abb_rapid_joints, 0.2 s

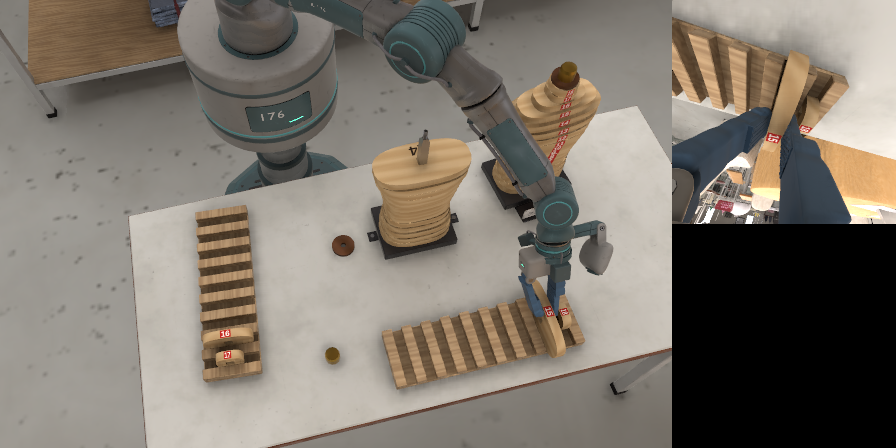R joints -36 80 52 140 -30 -109, 733 406 75, 49 -4 -87, 6 100 -1, 17. Torso joints 262. Base. Camera 1059 -86 1283, -47 10 -88, 29 96 -5
MoveAbsJ [-35.6,80.4,51.9,140.4,-30.0,-109.1], vmax, fine, tool0;
g_MoveTo 17.3;
Set_torso [261.7];
Set_base [0.0,0.0,0.0];

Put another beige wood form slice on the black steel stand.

MoveAbsJ [-35.6,80.1,52.4,140.0,-29.9,-108.8], vmax, fine, tool0;
g_MoveTo 0.4;
Set_base [0.1,-0.2,0.0];
